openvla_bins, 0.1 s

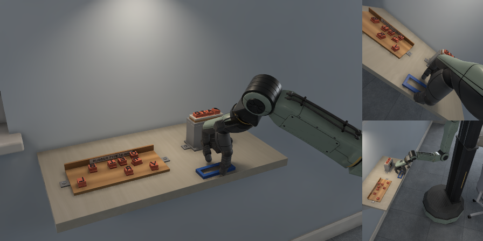R 92 111 938, -2 91 42, -47 -38 79, 30, tips 19 22 149, 20 90 150, 8 52 89, -13 48 79. Base. Camera 511, 1 -91 -41

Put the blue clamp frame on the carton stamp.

128 129 129 128 128 128 67 128 128 128 128 128 128 128 128 128 128 128 128 128 128 128
